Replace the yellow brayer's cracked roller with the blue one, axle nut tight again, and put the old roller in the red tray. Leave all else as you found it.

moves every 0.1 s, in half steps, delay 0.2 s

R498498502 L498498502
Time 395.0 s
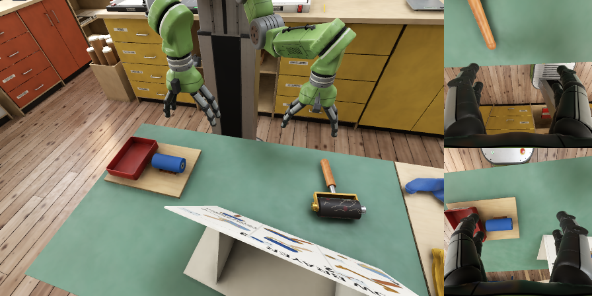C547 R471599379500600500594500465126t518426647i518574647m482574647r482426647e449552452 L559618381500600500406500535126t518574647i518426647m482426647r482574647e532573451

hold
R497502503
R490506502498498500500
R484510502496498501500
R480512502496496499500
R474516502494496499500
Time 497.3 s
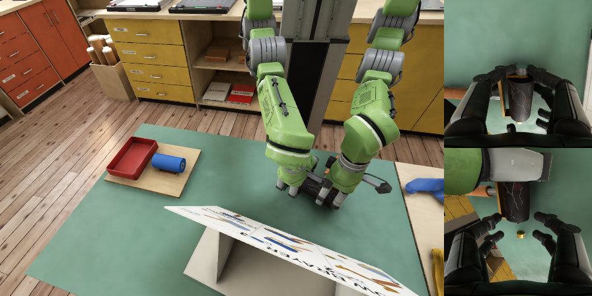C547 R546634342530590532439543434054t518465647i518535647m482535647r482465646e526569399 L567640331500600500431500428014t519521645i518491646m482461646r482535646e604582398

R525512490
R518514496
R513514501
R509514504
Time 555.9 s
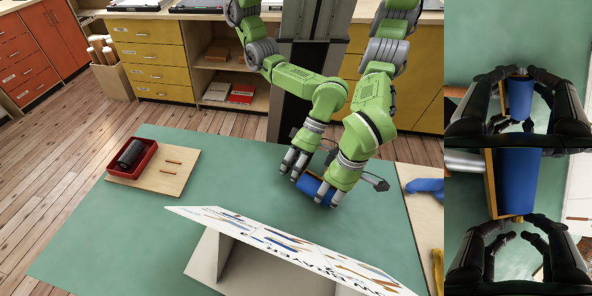C547 R542642352474593473440463429016t519483646i518515646m482508643r482493643e529586437 L566640332500600500430500429015t518522646i518491646m482460646r482536646e604577399

R491494488566500436500r500508496 Lt500489496i500516492m500515498r500484497
R492496490557500444500 Lt500488496i500518491m500517498r500481496
R494496493549500454500i500485494e468462386 Lt500486495i500520490m500519497r500479495e500498498
R495498495542502460500
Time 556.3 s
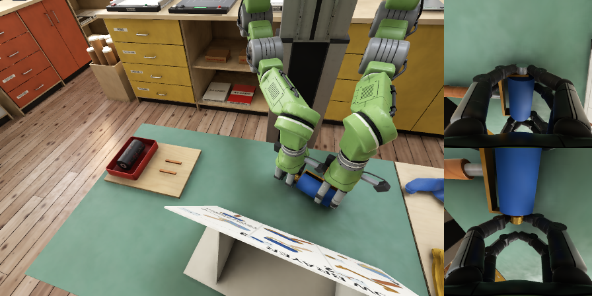C547 R542642351522595524440533427013t519484646i518513645m482506643r482495643e525574410 L566640331500600500430500429015t518522646i518491646m482460646r482536646e604577399

R495500495539502463500 Li500519490
R495496495529500473500
R498494498
R500494500502502498500
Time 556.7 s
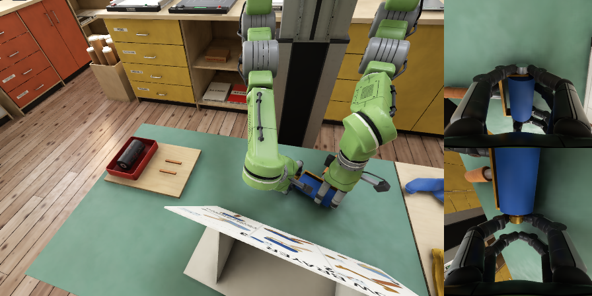C547 R541642351547572551455569444013t519484646i518513645m482506643r482495643e518567389 L566640331500600500430500428015t518522646i518491646m482461646r482537646e604576399

R500496502
hold
hold
Ri500486494
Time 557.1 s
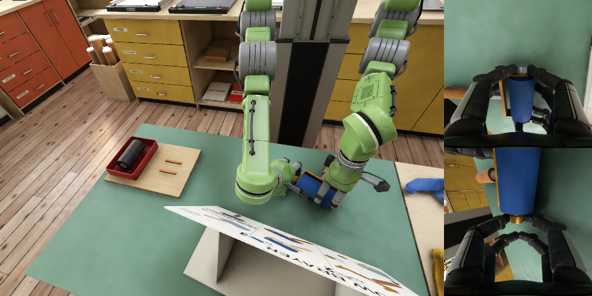C547 R541642351549569552457572446013t519484646i518513646m482506643r482495643e518567389 L566640332500600500430500428015t518522646i518491646m482461646r482537646e604576399

Rt500506498i500493498m500496499r500504499
R500496500497500505500t500499500i500500501m500500501r500499500
R502496502484500518500i500501500m500501500
R505494505468500530500t500499500i500501500m500502500r500498500
R506492509459500538500t500499500i500501499r500498500
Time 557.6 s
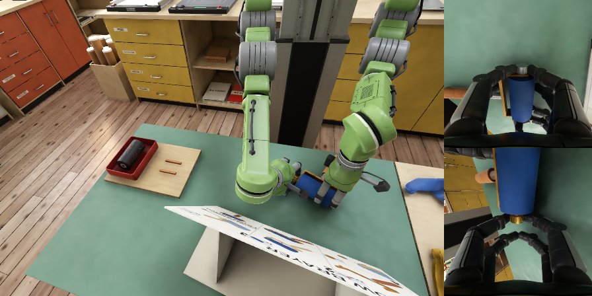C547 R541642350547572551455569444016t519482647i518515647m482507644r482494643e519568392 L566640331500600500431500428015t518522646i518491646m482461646r482537646e604576399

R508492510456500541500t500497500i500502499m500503500r500497500
R508496510448500551500t500497499i500502499m500503500r500497500 L500500502
R509498512437500559500t500499499i500502499
R511500514431500567500
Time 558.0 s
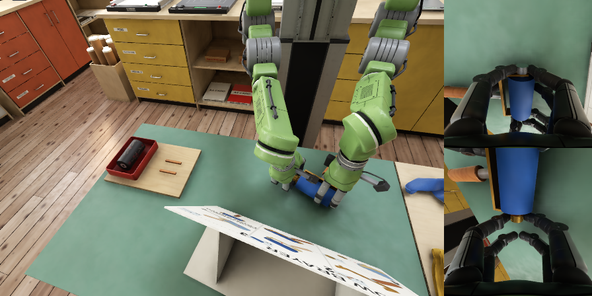C547 R542641351523594524439533428021t519480647i518517646m482510643r482491643e526576416 L566640332500600500430500429015t518522646i518491646m482461646r482536646e604576399

R511504514425500570500i500502501m500506502r500493502
R509506512422500573500t500500501i500502501m500508503r500492503 Lt500489496i500516493m500515498r500482497
R507508513424498570500i500502501r500492503 Lt500487495i500518491m500517497r500480496
R508506508449496546500m500505501r500495501 Li500519491m500518497r500479496
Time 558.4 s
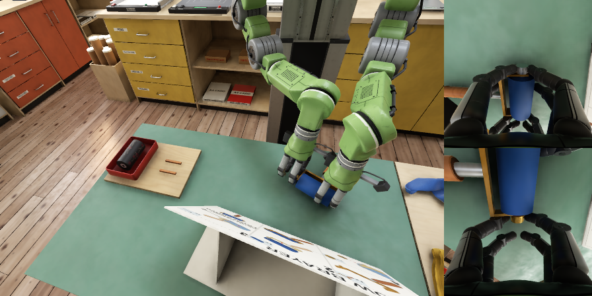C547 R542641352474593473440462429024t519479646i518519646m482513644r482487644e529587442 L566640332500600500430500429015t518522646i518491646m482461646r482536646e604576399

R505504503480498519500i500501500m500503501r500496501
Lt500489496i500516492m500515498r500482497
Lt500487496i500518491m500517497r500480496
Re497538505 Li500519491m500519497r500479496
